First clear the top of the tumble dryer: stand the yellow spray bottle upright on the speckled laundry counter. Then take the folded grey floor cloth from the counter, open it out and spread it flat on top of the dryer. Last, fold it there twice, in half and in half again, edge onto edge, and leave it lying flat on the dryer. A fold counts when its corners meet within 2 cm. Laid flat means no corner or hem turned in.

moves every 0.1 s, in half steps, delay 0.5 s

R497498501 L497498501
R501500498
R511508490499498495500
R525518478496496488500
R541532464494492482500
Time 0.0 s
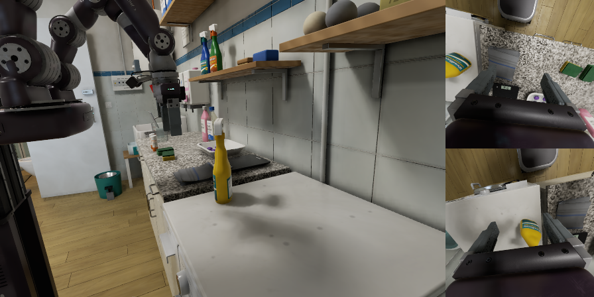C513 R464522415500600500459500591094e423409405 L440518493500600500460500591094e396408488

R554544453495488478500
R565552448496484472500e546536482
R569560448499480467500e553542474
R566566458506474464500e555550468
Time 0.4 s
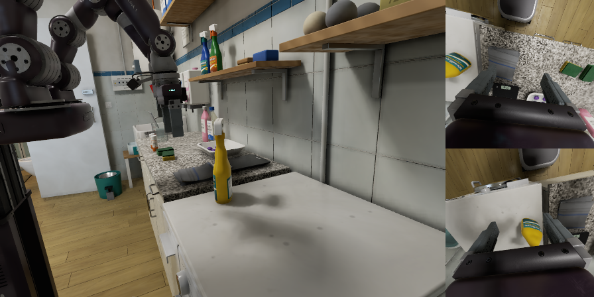C513 R467524413504600499458503591094e424411404 L440518493499600500460500591094e396408488

R553568474513468463500e551560459
R535564496524466465500
R516556517534466464500
R497542540545468464500
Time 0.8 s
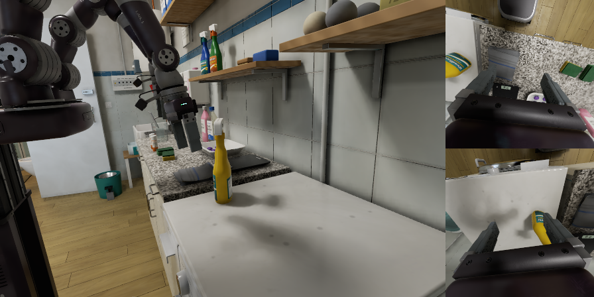C513 R481536403522597498449513585094e434418400 L440518493499600500460500591094e396407488

R482522557552470464500
R476500563557476464500
R475480560558484463500e520580449
R477464549555490463500e520576456
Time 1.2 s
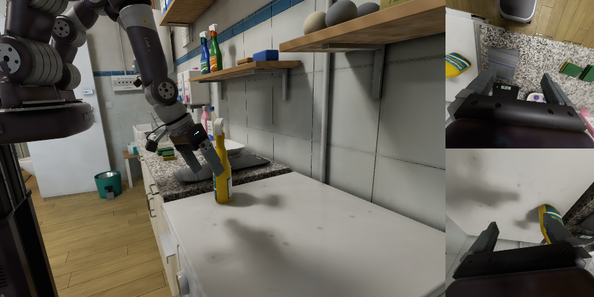C513 R489550402543587522433514573094e446433390 L440518493499600500460500591094e396408488

R481454535551496466500e517570461
R485452521546500467500e513564468
R488454509537502471500e506556475 Le498500499
R489462503531504477500e504544482
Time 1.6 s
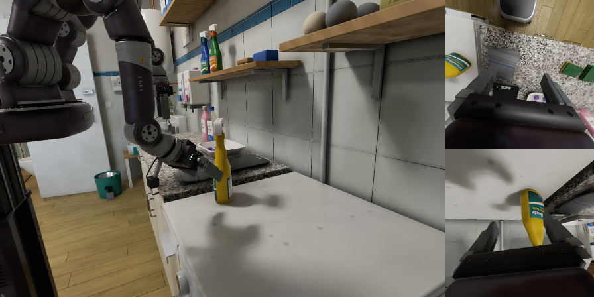C513 R485551415557552564423504564094e451449379 L440518493499600500460500591094e396407488

R488470500522504483500
R491482499513504489500
R496490500508502495500
hold
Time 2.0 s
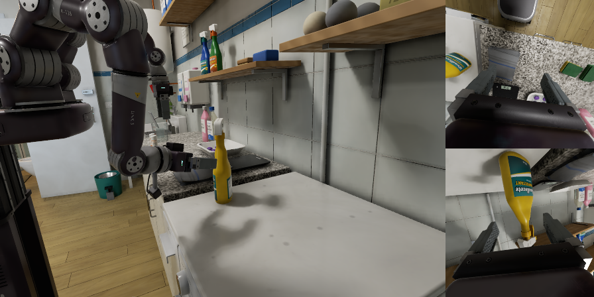C513 R483541419564518574424501565094e453462372 L440518493499600500460500591094e395408488

R497498501501500498500
hold
R498498503500500500472 L496498502500500500476
R507496516500502500500 L485498512
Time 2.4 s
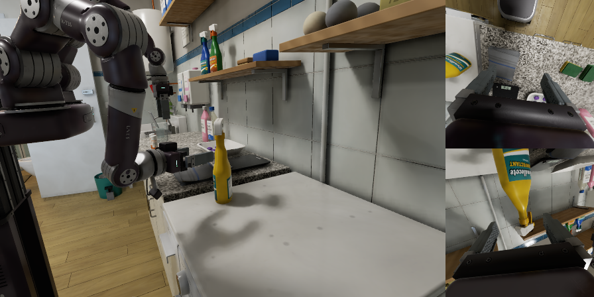C513 R482538418567508574426500567094e453467370 L440518493499600500460500591094e395408488

R518494532500504500500 L469498528
R530494551498506499500 L451498550
R539492563498508499500 L433498567
R537492562501508498500 L425496573
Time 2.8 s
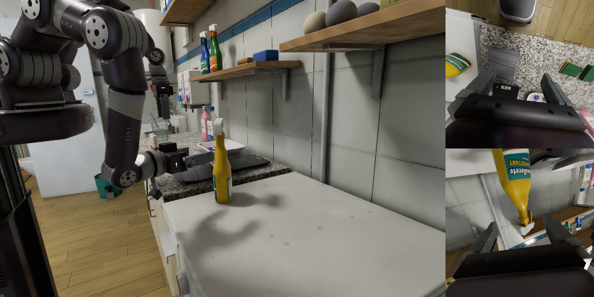C513 R482538418567507574426500567080e453467370 L440518493499600500460500591083e395408488

R534494551501506498500 L422494574
R532496540 L422494574
R531496533 L422496574
R529498529 L421496576
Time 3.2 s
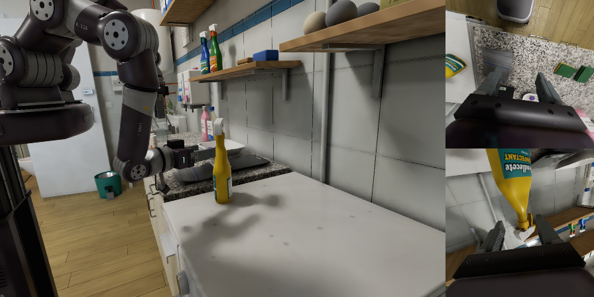C513 R488538428570507571429500570066e458466384 L431518503500600500460500591070e389405493

R525498527500502500460 L423496577503500499500
R516498517500502500460 L425496573
R504498505499500502460 L427496570
R498500499499500502490 L441496555
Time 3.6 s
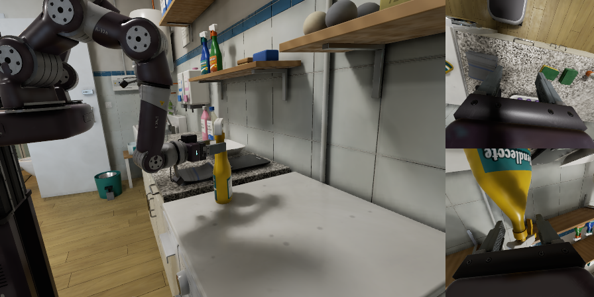C513 R496537438572506570430500572066e459465397 L414517519500600499459501591070e380402500

R497500498500500500490 L457496539
R497500498500500500490 L475498522
hold
hold
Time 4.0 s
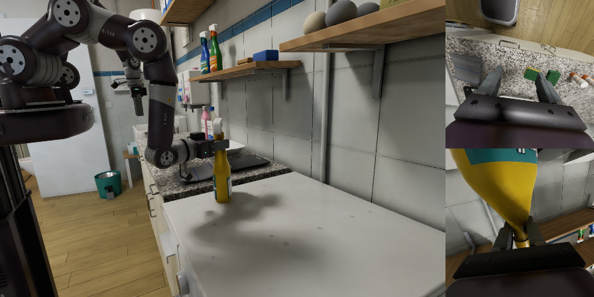C513 R500537442572506569431500572031e460465401 L398517535501600499460501591070e372401506

R497500501
hold
hold
hold
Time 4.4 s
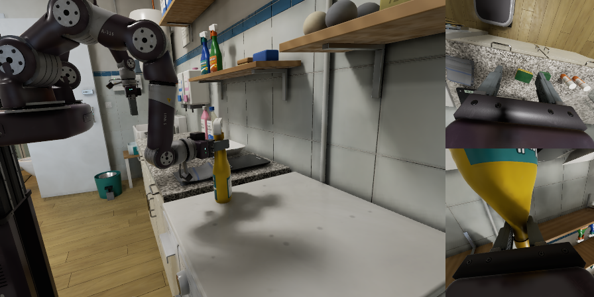C513 R500537442572506569431500572031e460465401 L393517540501600500459501591070e369402508

hold
hold
L497498501
hold
hold
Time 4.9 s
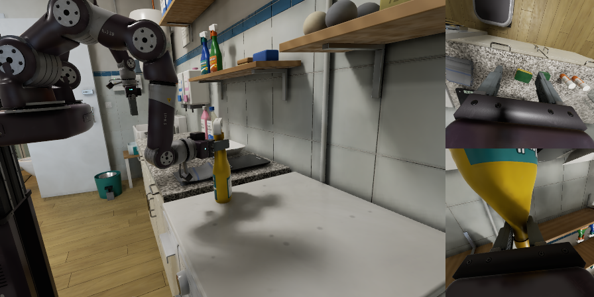C513 R500537442572506569431500572031e460465401 L393517540500600500460500591070e369402508

R496480507 L498498499
R491456518
R489426533
R480412551500498496500
R471430574502496497500
R465458591
R463480602501496498500
R464490605
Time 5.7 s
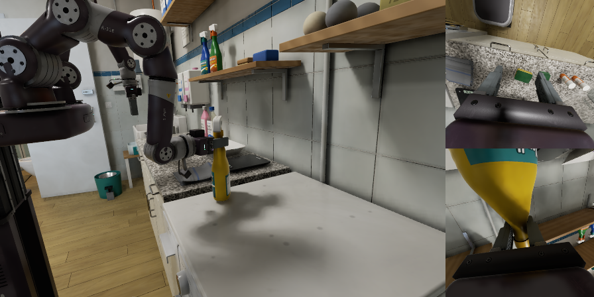C513 R499532444572508569431500572031e458456405 L393516540500600500460500591070e369401508

R461496603502496501500
R459496602502496501500
R459494602500496500500
R461492603501496498500
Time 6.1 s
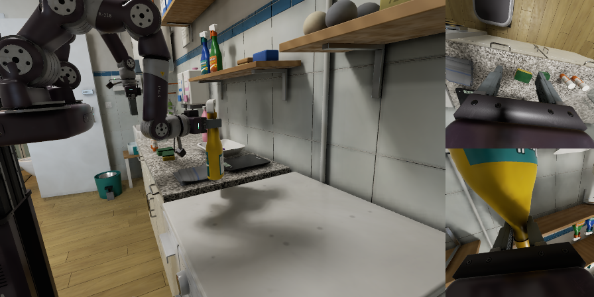C513 R492520464571507570429501571031e450448422 L393516540500600500459500591070e369401508

R462494601502496501500
R462494601502496501500
R462494601500496500500
R463496599500496500500
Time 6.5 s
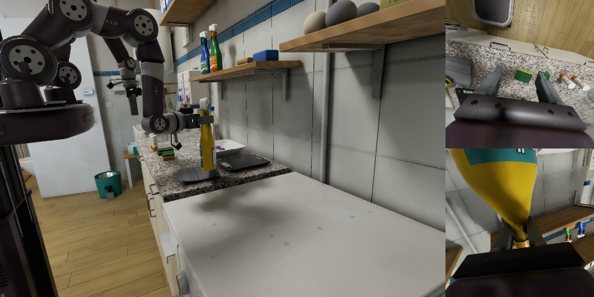C513 R485521484569507572428501570031e440448441 L393517540500600500460500591070e369401508

R464504593
R468514583500496500500
R473530568
R479540550
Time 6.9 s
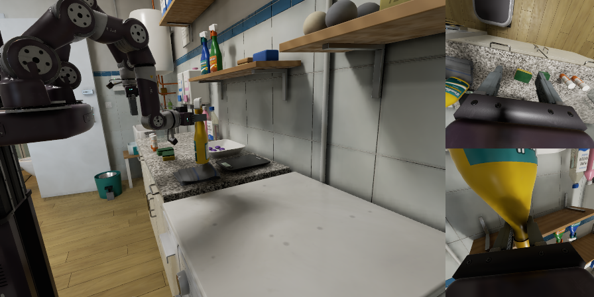C513 R477520506568507573427501568031e428450454 L393517540500600500460500591070e369401508

R486540534
R491532523
R494516510
hold
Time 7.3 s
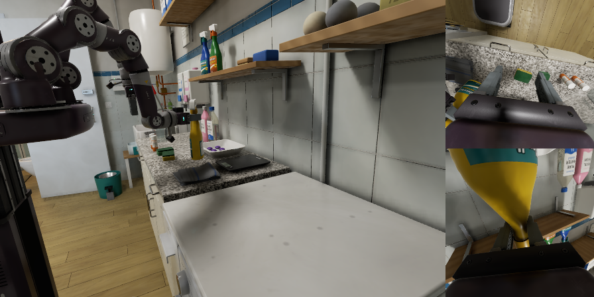C513 R469524527566507575425501566031e420457462 L393517540500600500459500591070e369401508

hold
hold
hold
hold
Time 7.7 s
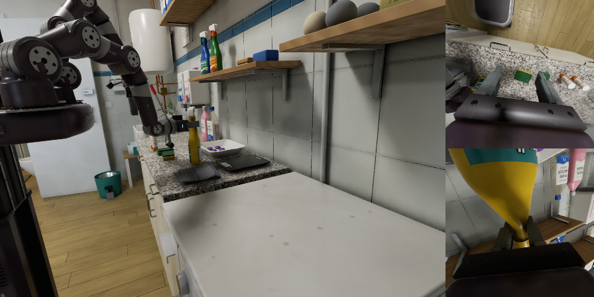C513 R466533534566507575425501566031e418466465 L393517540500600500460500591070e369401508

R500492496
hold
hold
hold
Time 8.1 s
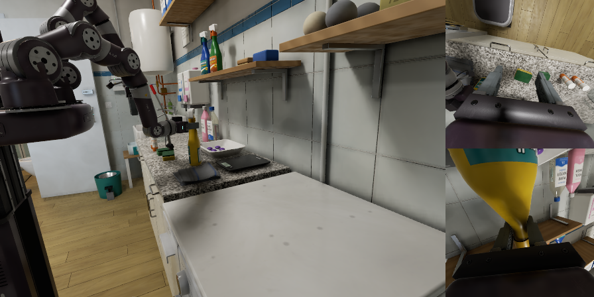C513 R466533534566507575425501566031e418465465 L393517540500600500460500591070e369401508

R499496497
R498500496
R498504496
R498506496
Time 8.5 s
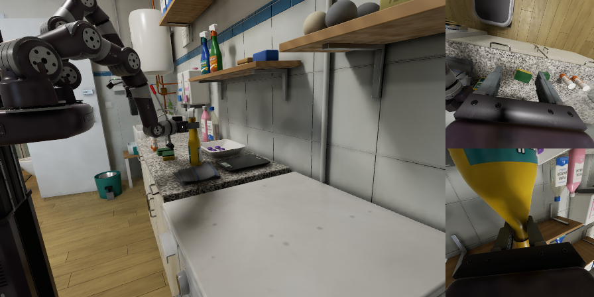C513 R467533534566507575425501566031e418465465 L393517540500600500460500591070e369401508

R499506497
R498496496500500500500
hold
hold
hold
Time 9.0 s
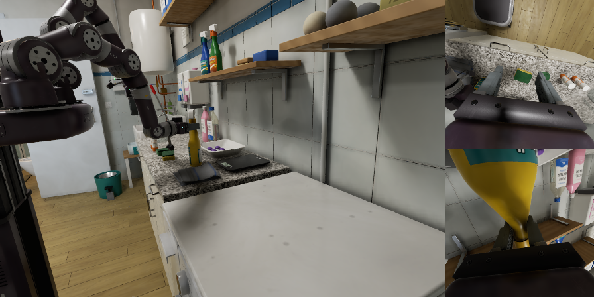C513 R467534534566506575425501566031e418467465 L393517540500600500460500591070e369401508

hold
R498500496
R499496497500500500500
hold
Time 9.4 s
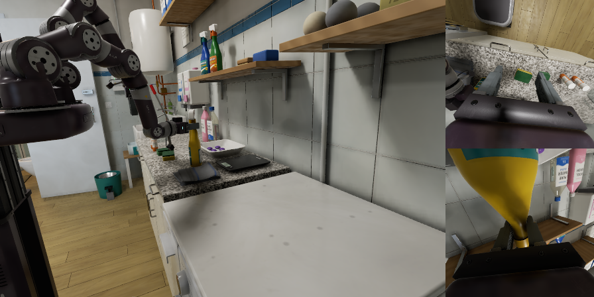C513 R467533534566506575425501566030e418467465 L393517540500600500460500591070e369402508

hold
hold
hold
R498498496500500500532
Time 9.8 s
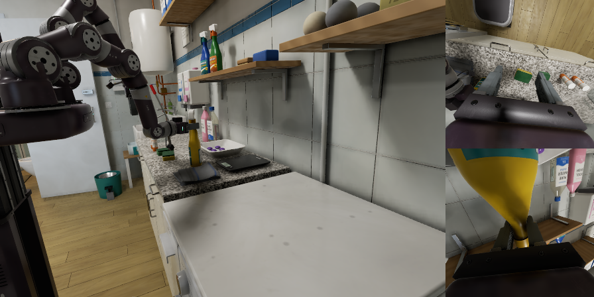C513 R467534534566506575425501566030e418467465 L393517540500600500460500591070e369401508

hold
hold
hold
hold
R491500488501498503500
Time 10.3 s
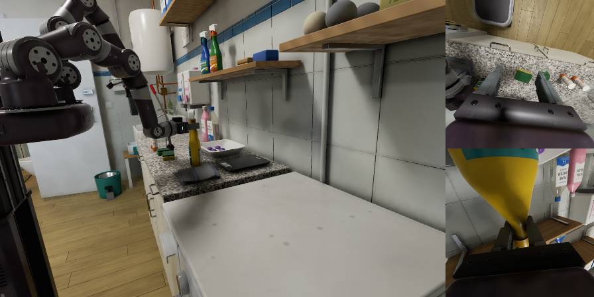C513 R467533534566506575425501566038e418467465 L393517540500600500459500591070e369401508

R479502473
R459498452
R444494435
R438490429
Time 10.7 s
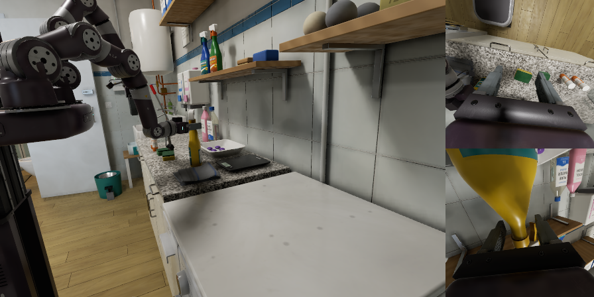C513 R466533534566506575425501566062e418466465 L393517540500600500459500591070e369401508

R436488428
R438490429
R438496429
R438498429
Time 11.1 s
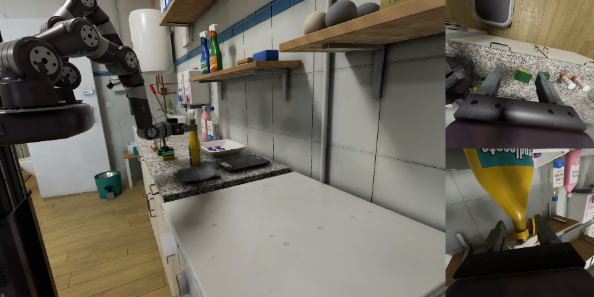C513 R457533523565508575424500565062e415463465 L393517540500600500460500591070e369401508

R441498431
R460498454
hold
hold
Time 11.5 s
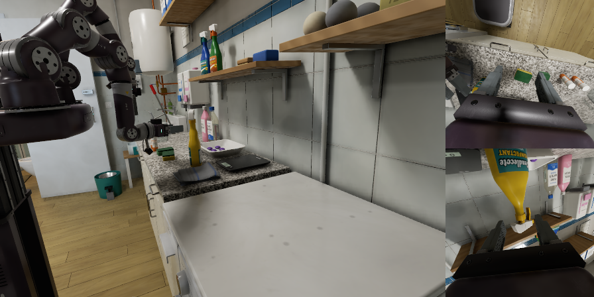C513 R445532509565508575424500565062e407459464 L393517540500600500459500591070e369402508

hold
hold
hold
R498500496
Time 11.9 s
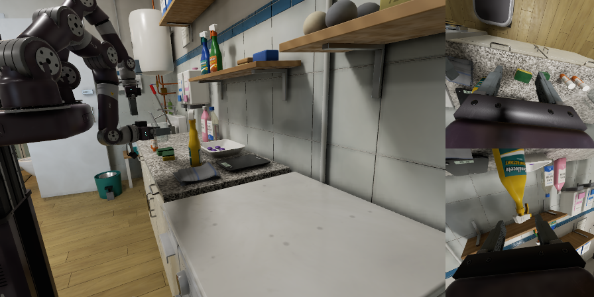C513 R437532500565507575424500565062e400460463 L392516540501600500460500591070e369402508

hold
R498500496
hold
hold
hold
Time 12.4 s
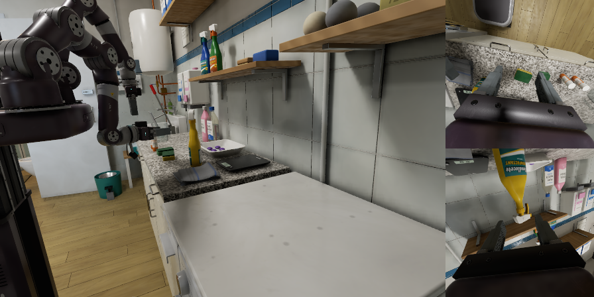C513 R437532500565507575425500566062e400460463 L393517540500600500460500591070e369401508

R501502498499500502500
R505510503499502506500
R510524511496502514500
R515538518493502524500
R518550525489504533500
R518560528488506539500
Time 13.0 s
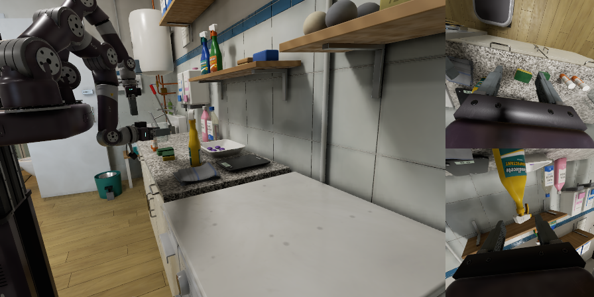C513 R437533500565508575425500566062e400460463 L393517540500600500460500591070e369401508

R517564529486506546500
R514568527481504550500
R510566525478504552500
R506560520477504554500
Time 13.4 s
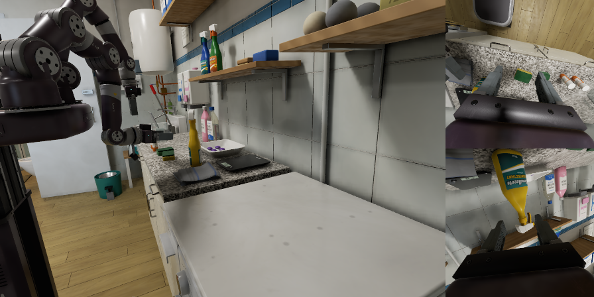C513 R440541504565522573427491568062e403460464 L393517540501600500460500591070e369401508

R504552512474506554500
R506542501470506552500
R506530490468506548500
R506518478466506545500
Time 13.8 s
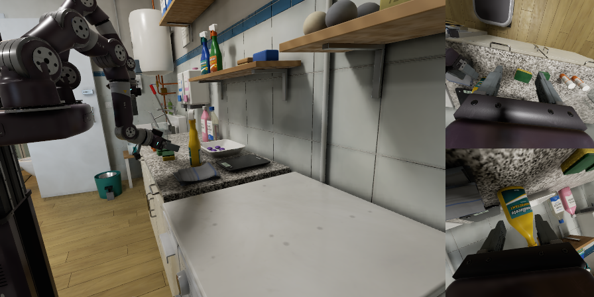C513 R443556511555553565436476573062e409457464 L393517540501600500460500591070e369401508

R510506469464506539500
R513494459465508535500
R515486453466508529500
R516480451468508525500
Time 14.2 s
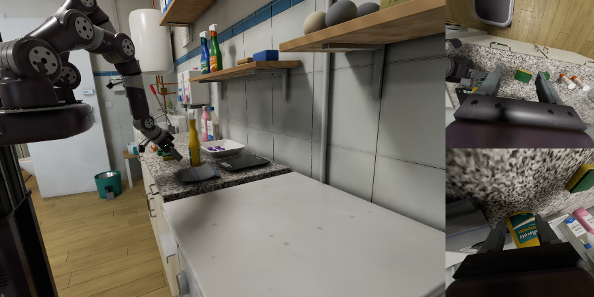C513 R445566513532581549451471582062e418453463 L393517540501600500460500591070e369401508

R518478452471508520500
R513478459474508515500
R511482467480506509500
R506486475487504506500
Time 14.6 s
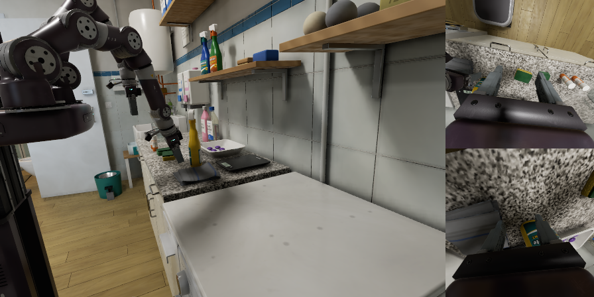C513 R448565505511596524462482591062e425450460 L393517540501600500460500591070e369401508

R502492485493502503500
hold
R499498497
hold
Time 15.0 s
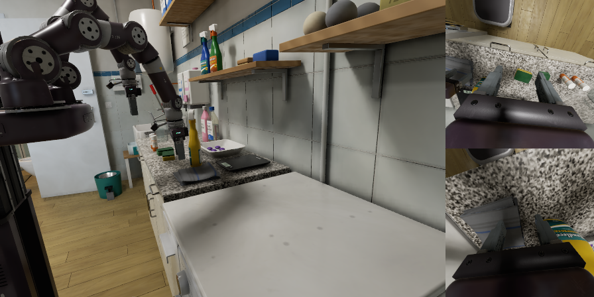C513 R452561497501600506469495595062e429448458 L393517540500600500460500591070e369401508

hold
R495514497500500500484
R493532496
R490544496500502500500
R489548495
R493542496502502501500
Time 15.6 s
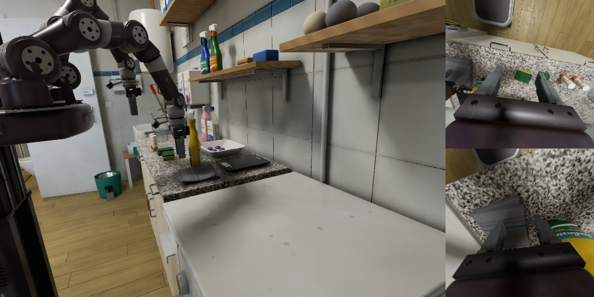C513 R452560495500600503469497595062e430447458 L393517540500600500460500591070e369401508

R498532496
R499526497
R498522496
R498512499
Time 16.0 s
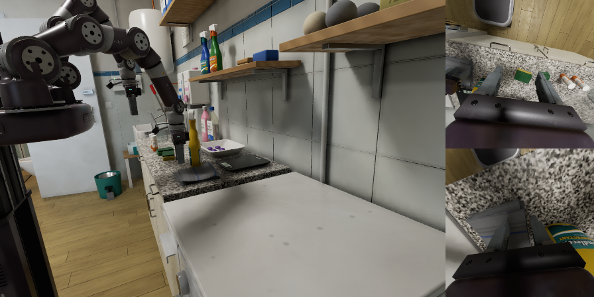C513 R451570495499600502470498596046e430454460 L393517540500600500460500591070e369401508

hold
R499498497
hold
hold
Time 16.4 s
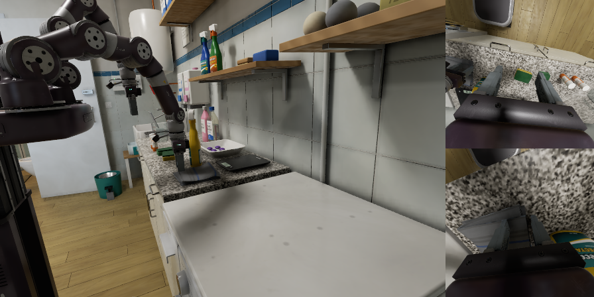C513 R450576495499600502471497596046e431460461 L393517540500600500460500591070e369401508

R498500499
R498502499
R499502497
R499502497
hold
R499500497500500500460
